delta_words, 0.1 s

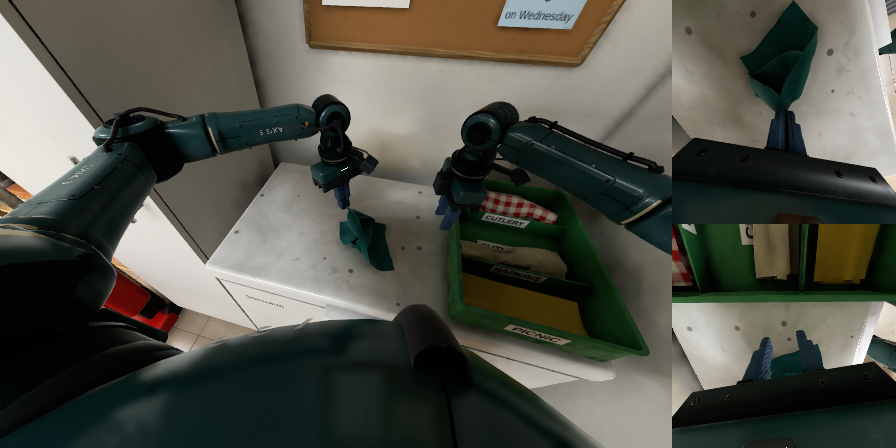R 240 382 352, 1 100 0, -7 0 -100, 35. L 19 396 415, 14 99 -6, -81 8 -59, 2. Base. Camera 510, 0 75 66, 100 0 0

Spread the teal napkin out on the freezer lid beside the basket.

R left 25 down 12 near 5 ccw 1 L left 4 up 2 near 2 tipnear 3 ccw 9 tipright 2 open 3 B500500500
